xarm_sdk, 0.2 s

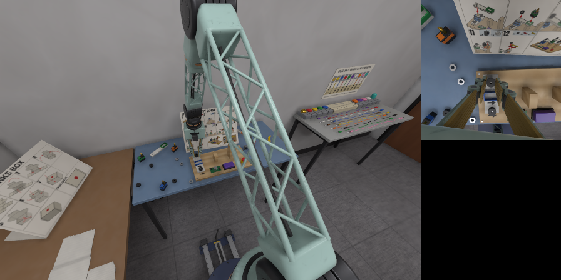R 773 51 69, 0 0 -100, -18 -98 0, 26. Base. Camera 60 184 826, 71 -23 -66, -31 -95 0
arm.set_servo_cartesian([772.8, 51.3, 69.0, -179.8, 0.0, -10.1])
arm.set_gripper_position(125)
base.move(0.0, 0.0, 0.0)

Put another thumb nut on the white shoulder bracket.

arm.set_servo_cartesian([772.8, 51.3, 67.4, -179.8, 0.0, -10.2])
arm.set_gripper_position(0)
